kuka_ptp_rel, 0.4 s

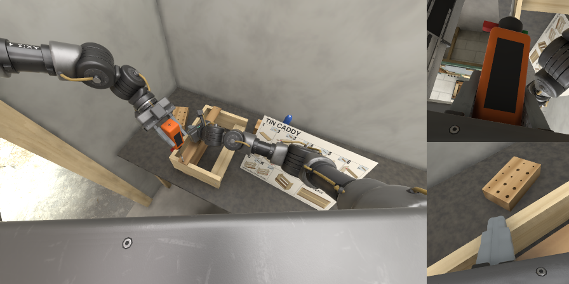R joints 42 10 -73 85 -8 -42 -126, 588 94 147, 63 54 -56, 64 -76 0, 0. L joints 105 35 -122 111 -29 44 48, 399 106 344, -50 -59 -63, 77 -64 0, 42. Torso joints 865. Base. Camera 118 -2 766, 53 -2 -85, -3 -100 0

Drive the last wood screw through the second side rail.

L: PTP_REL {A1 -0.52, A2 -0.12, A3 -0.17, A4 -0.17, A5 0.05, A6 -0.35, A7 -0.42}
L: GRIP(31.8)
